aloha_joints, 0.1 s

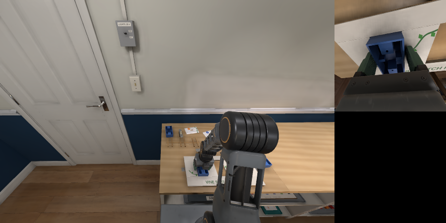R joints 8 24 134 0 22 -9, 378 -45 36, -1 0 -100, 2 -100 0, 73. Torso joints 488. Base. Camera 27 167 730, 80 0 -60, 1 -100 0
[0.142, 0.425, 2.331, 0.001, 0.391, -0.160, 0.78, 0.488, 0.000, 0.000, 0.000]

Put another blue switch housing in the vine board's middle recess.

[0.142, 0.405, 2.334, 0.001, 0.408, -0.161, 0.78, 0.488, 0.000, 0.000, 0.000]
